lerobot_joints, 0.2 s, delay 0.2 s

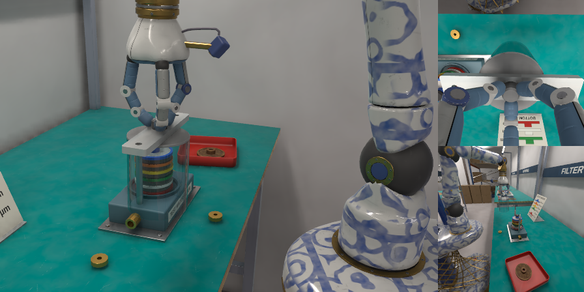R joints 51 8 60 94 -8 82 -34, 448 18 272, 0 0 -100, 73 69 0, 16, tips 0 -16 145, 14 8 145, -13 8 144. Torso joints 422. Base. Camera 393 639 475, -6 -93 -36, -100 4 5
{"j1.pos": 50.6, "j2.pos": 8.5, "j3.pos": 59.6, "j4.pos": 93.7, "j5.pos": -7.5, "j6.pos": 82.2, "j7.pos": -33.6, "grip.pos": 11, "thumb_x.pos": 0.0, "thumb_y.pos": -16.3, "thumb_z.pos": 145.3, "index_x.pos": 13.7, "index_y.pos": 8.1, "index_z.pos": 144.8, "middle_x.pos": -13.3, "middle_y.pos": 7.9, "middle_z.pos": 144.2, "t1.pos": 421.6, "forward.pos": 0.0, "left.pos": 0.0, "turn_left.pos": 0.0}

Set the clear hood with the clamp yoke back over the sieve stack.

{"j1.pos": 53.2, "j2.pos": 16.3, "j3.pos": 58.6, "j4.pos": 70.5, "j5.pos": -14.3, "j6.pos": 100.9, "j7.pos": -41.8, "grip.pos": 1, "thumb_x.pos": 0.0, "thumb_y.pos": 0.9, "thumb_z.pos": 135.8, "index_x.pos": -7.1, "index_y.pos": -4.7, "index_z.pos": 129.9, "middle_x.pos": 6.6, "middle_y.pos": -4.0, "middle_z.pos": 130.3, "t1.pos": 421.0, "forward.pos": -0.1, "left.pos": 0.0, "turn_left.pos": 0.0}
